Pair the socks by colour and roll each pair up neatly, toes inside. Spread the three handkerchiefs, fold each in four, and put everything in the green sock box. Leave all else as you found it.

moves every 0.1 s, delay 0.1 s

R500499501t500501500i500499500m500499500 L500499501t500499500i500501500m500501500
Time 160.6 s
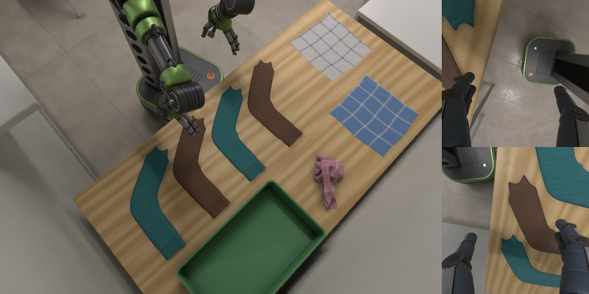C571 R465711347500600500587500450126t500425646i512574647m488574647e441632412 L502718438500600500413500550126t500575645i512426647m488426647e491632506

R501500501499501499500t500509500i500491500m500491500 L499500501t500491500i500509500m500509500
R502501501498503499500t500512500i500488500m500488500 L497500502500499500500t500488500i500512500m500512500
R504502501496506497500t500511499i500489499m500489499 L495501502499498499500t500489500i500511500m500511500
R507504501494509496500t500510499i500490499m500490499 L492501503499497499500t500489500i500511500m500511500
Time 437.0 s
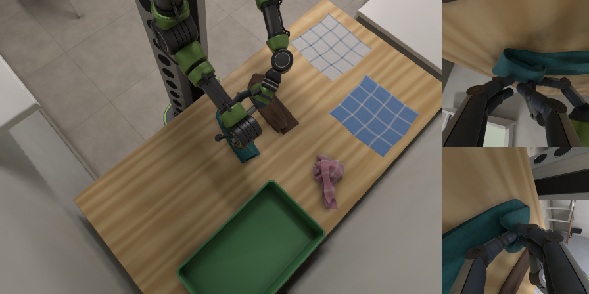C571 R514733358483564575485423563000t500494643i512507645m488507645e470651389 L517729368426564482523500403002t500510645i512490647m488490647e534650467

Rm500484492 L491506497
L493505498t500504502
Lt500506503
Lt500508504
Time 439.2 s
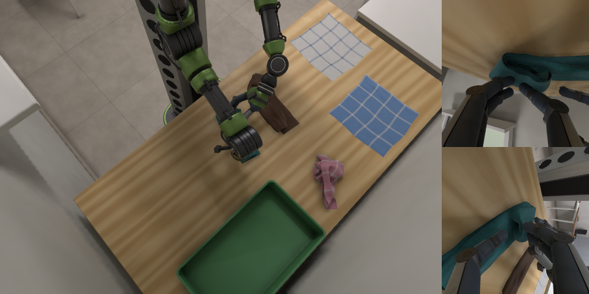C571 R514728343484570570484429568027t500479646i512520647m488524648e474651385 L514733367426564482523500403005t500513646i512491646m488490647e534650465

R498477479490500498500m500496499
R498481485492500498500 Li500500501
R499488492
hold
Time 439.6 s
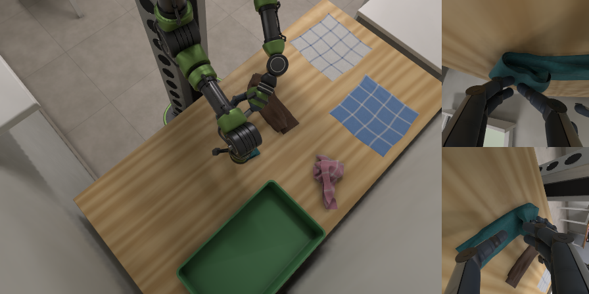C571 R513722337486576563483436575025t500479646i512520647m488521647e473651387 L514733367426564482523500403004t500511646i512490646m488490647e534650465

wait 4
L500500502
R500499501
hold
hold
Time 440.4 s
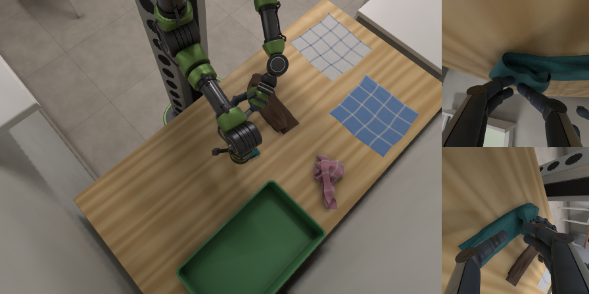C571 R513721337486577562483436575025t500479646i512520647m488521647e473651387 L514733367426564482523500403003t500511646i512491647m488490647e534650465

L500499500
L501499498
L501499496
L502499494
L502499493
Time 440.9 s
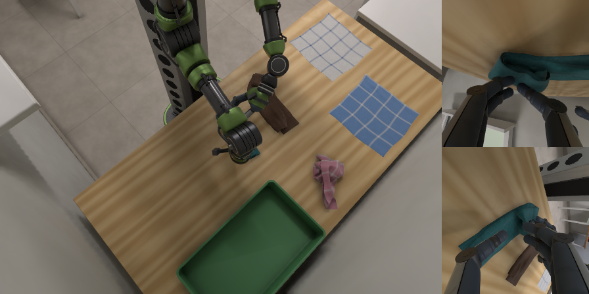C571 R514721337486577562483436575025t500479646i512520647m488521647e473651387 L514733366426564482523500403003t500511646i512490647m488490647e534650464

L502499492
L502498492
L502498491
L502499492
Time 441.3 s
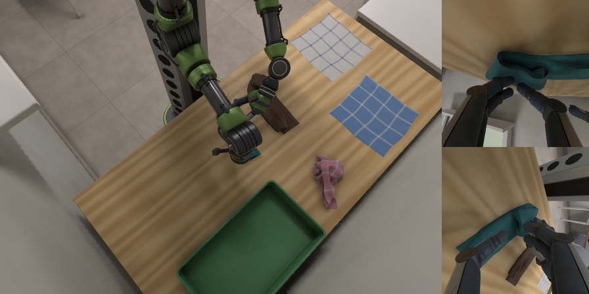C571 R514721337486577562483436575025t500479646i512520647m488521647e473651387 L515732363426564482523500403003t500511646i512490647m488490647e535649461

L502499492
L502499491
L502499491
L502499492
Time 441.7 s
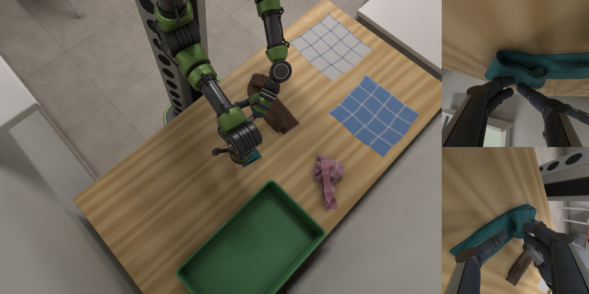C571 R514721337486577562483436575025t500479646i512520647m488521647e473651387 L516732360425564482523500403003t500511646i512490647m488490647e536648457

L502499492
L502499495
L501499496
L501499498
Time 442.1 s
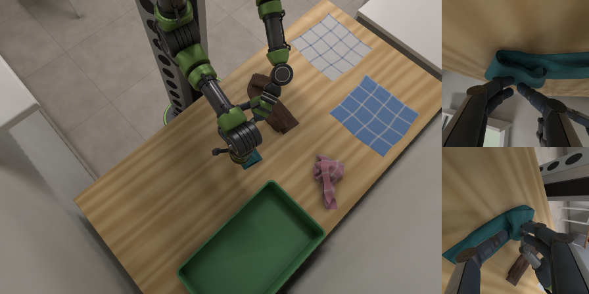C571 R514721337486577562483436575025t500479646i512520647m488521647e473651387 L517732357426564482523500403003t500511646i512490647m488490647e537647454

hold
hold
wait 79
R503499497498499499500t500496500i500504500m500503500
R508499492495498499500
